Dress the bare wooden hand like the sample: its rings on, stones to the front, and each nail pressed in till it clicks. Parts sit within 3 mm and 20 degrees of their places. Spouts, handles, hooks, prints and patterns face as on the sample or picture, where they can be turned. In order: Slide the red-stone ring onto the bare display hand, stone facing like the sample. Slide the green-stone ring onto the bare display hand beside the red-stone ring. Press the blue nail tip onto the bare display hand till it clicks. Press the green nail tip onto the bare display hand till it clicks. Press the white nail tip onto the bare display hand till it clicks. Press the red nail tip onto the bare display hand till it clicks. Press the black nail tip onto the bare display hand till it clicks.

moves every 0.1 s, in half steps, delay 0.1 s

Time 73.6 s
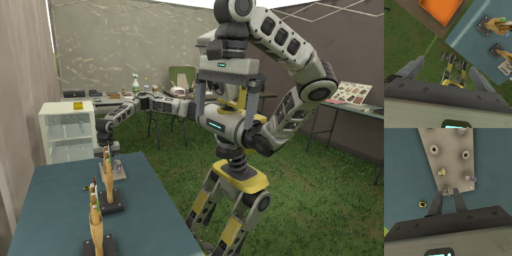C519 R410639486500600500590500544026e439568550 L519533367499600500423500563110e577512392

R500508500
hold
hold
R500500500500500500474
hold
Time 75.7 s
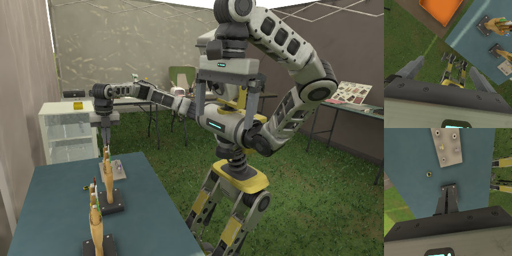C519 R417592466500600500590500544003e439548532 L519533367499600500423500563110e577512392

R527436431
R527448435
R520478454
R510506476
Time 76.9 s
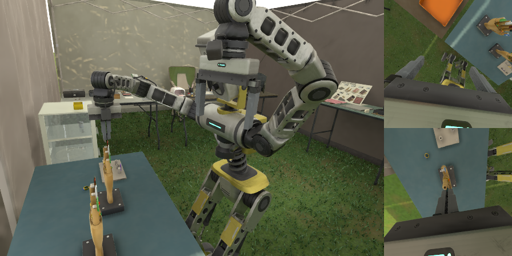C519 R424584450500600500590500544003e441545519 L519533367499600500423500563110e577512392

R500522500
R500520500
R500520500
R500522500
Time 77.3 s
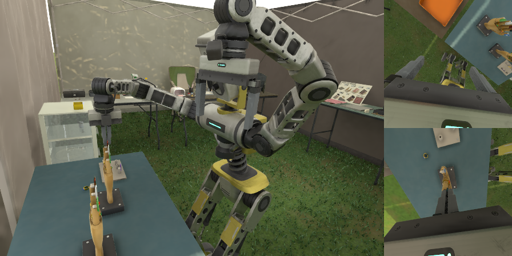C519 R424589450500600499590500544003e440547520 L519533367499600500423500563110e577512392

R499520502
hold
R501514503
hold
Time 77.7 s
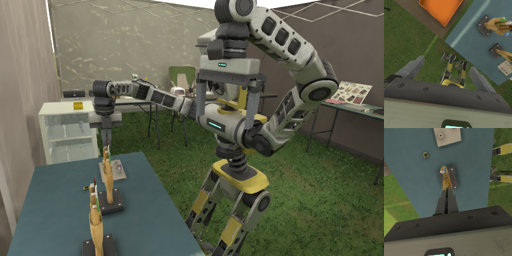C519 R424590450499600499590501544003e440547520 L519533367499600500423500563110e577512392

hold
R501506503
R501498503
hold
R501500503
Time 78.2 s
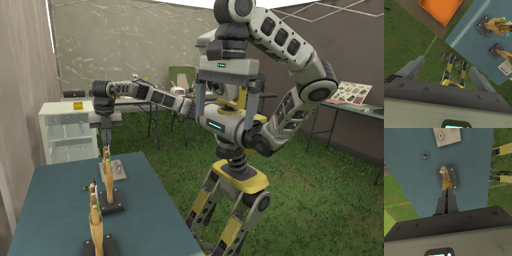C519 R424590450500600499590500544003e440547520 L519533367499600500423500563110e577512392

hold
hold
R501500503503502499523
hold
R500500500500500500500
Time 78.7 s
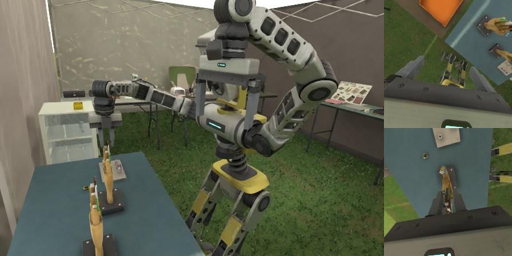C519 R424590450500600500590500543026e440547519 L519533367499600500423500563110e577512392

hold
hold
hold
R500476500
R500452504e511472497
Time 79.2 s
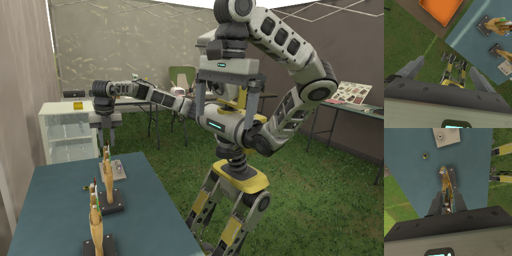C519 R424588450500600500590500543026e440546519 L519533367500600500423500563110e577512392

R499434524
R498428551
R495440579
R495462592e508480581
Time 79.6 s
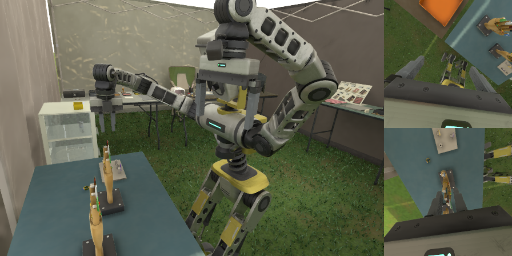C519 R424574461500600500590500543026e442540527 L519533367499600500423500563110e577512392

R497486580e510486573
R498500555
R499504529
hold
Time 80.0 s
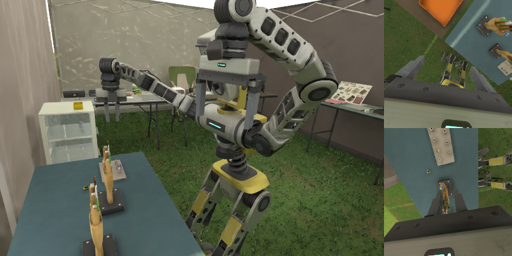C519 R423572474500600500590500543026e443539540 L519533367499600500423500563110e577512392

hold
hold
hold
hold
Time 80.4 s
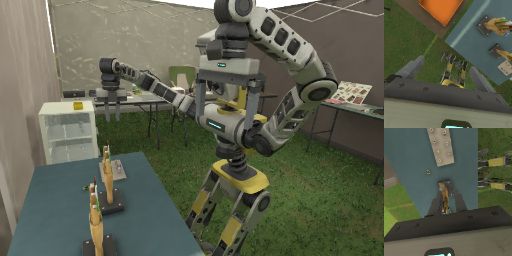C519 R423572474500600500590500543026e443539539 L519533367499600500423500563110e577512392

hold
hold
hold
hold
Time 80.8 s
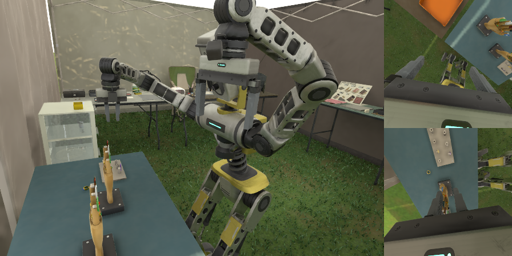C519 R423572474500600500590500543026e443539539 L519533367499600500423500563110e577512392

hold
hold
hold
hold
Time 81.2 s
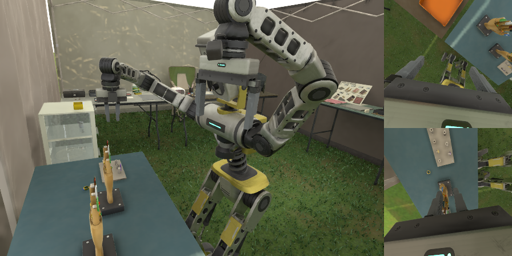C519 R423572474500600500590500543026e443539539 L519533367499600500423500563110e577512392

done
